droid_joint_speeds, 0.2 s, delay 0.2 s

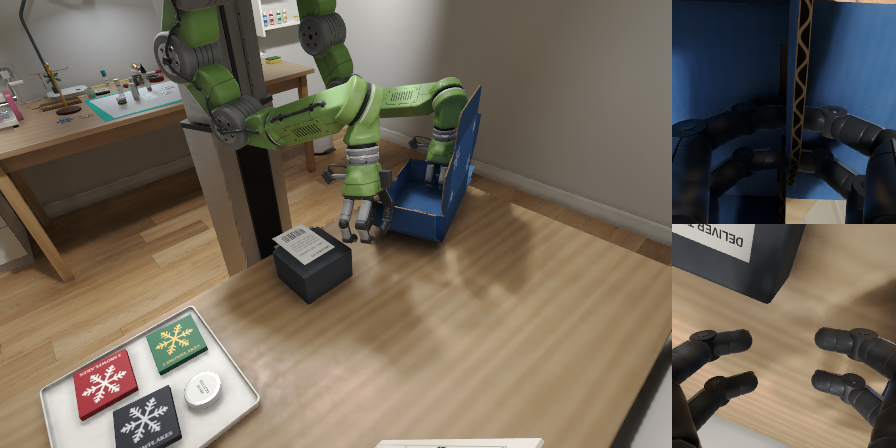R joints 3 -32 58 85 123 123 42, 440 -276 98, 18 -25 -95, 4 97 -24, 42, tips 18 -29 130, 18 29 131, -18 29 131, -18 -29 131. L joints -10 7 8 89 135 128 55, 478 129 -1, 1 0 -100, -1 100 0, 0, tips 19 9 129, 18 -4 129, -18 -8 129, -18 7 129. Torso joints 752. Base. Camera 666 -798 554, -40 70 -59, 89 46 -6

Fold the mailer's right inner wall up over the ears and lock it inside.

[-0.47, -0.02, 0.07, 0.01, -0.29, 0.23, 0.24, 0.66, 0.000, 0.000, 0.000, 0.000, 0.000, 0.000, 0.000, 0.000, 0.000, 0.000, 0.000, 0.000, 0.00, 0.00, 0.00, 0.00, 0.00, 0.00, 0.00, 1.00, 0.000, 0.000, 0.000, 0.000, 0.000, 0.000, 0.000, 0.000, 0.000, 0.000, 0.000, 0.000, 0.000, 0.000, 0.000, 0.00]
